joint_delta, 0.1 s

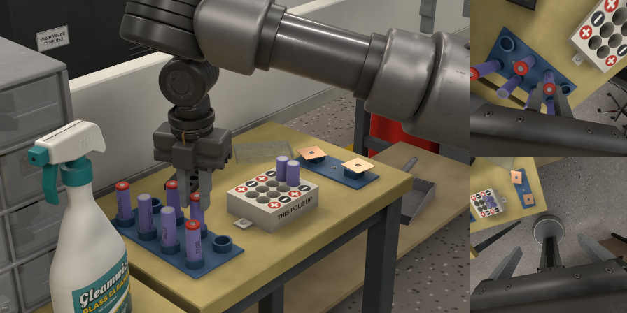R joints 156 9 -127 122 -34 44 -156, 376 -88 309, 0 0 -100, 0 -100 0, 110. L joints 112 40 -126 102 -65 12 89, 527 335 75, 0 0 -100, -87 -49 0, 21. Torso joints 849. Camera -281 972 681, 66 -59 -46, -67 -74 -2

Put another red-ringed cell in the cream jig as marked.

L503500501500497503500495
